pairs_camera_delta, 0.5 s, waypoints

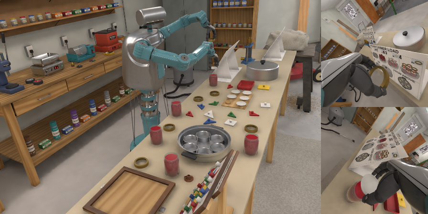R 429 -324 2079, 8 89 44, 69 -37 62, 63, tips 15 5 125, 24 84 126, 6 82 126. L 425 -575 2165, 8 89 44, -75 34 -56, 65, tips 14 -6 125, 23 -86 125, 6 -87 125. Base. Camera 818, -8 -89 -44

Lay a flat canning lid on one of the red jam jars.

R: position x=+9 y=+39 z=+17 rotation rx=+0.1 ry=+0.0 rz=+0.0 grip=-3 thumb thumb_x=+1 thumb_y=+1 thumb_z=+0 index index_x=+0 index_y=-1 index_z=+0 middle middle_x=+0 middle_y=-2 middle_z=+0 | L: position x=+0 y=+0 z=+0 grip=-15 thumb thumb_x=+2 thumb_y=-36 thumb_z=-6 index index_x=-1 index_y=+19 index_z=-2 middle middle_x=+0 middle_y=+17 middle_z=-3 | base forward=+0 left=+0 turn_left=+0.0
